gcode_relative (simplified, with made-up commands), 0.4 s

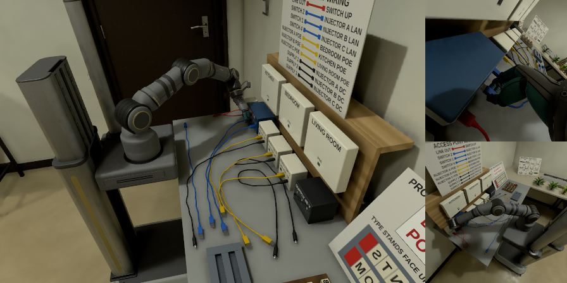R 526 233 793, 14 1 -99, 4 -100 0, 10, tips 11 27 105, 20 50 105, 5 50 106. Base. Camera 226 -839 1455, 10 81 -58, 98 -17 -7

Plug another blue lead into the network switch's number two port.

G91 G1 X-2.2 Y0.2 Z0.2 A0.0 B0.0 C0.0 S0.0
